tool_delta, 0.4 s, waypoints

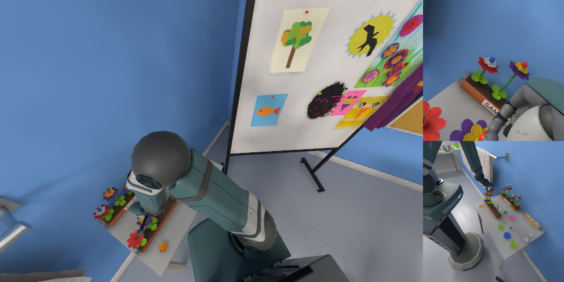R -328 743 182, -6 99 -12, -91 0 42, 0, tips 18 38 106, 19 52 108, 6 43 74. Base. Camera 962, 0 74 67, 100 0 0

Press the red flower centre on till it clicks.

R498499509t500503499i500497499m500501499 B500500500
